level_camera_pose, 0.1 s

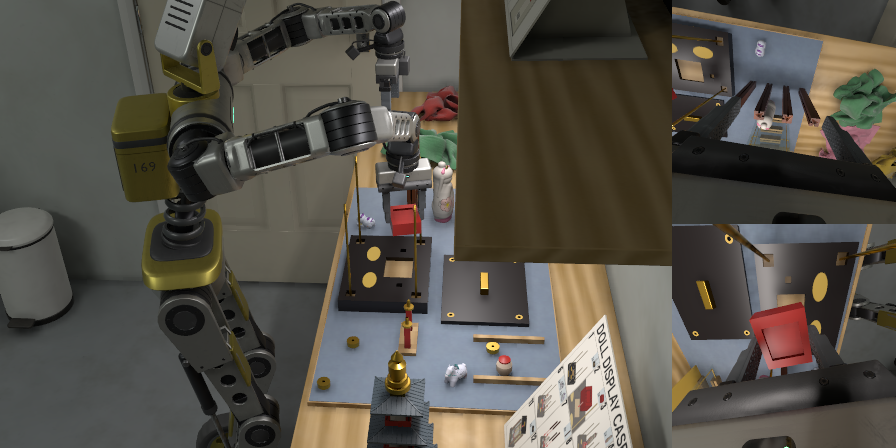R 84 1003 1593, 0 100 0, -100 0 -8, 60. L 75 882 1893, 0 100 0, 21 0 98, 110. Base. Camera 1186, -3 54 84, 100 6 0
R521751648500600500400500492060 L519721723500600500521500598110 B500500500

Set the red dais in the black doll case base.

R519757649500600500400500506050
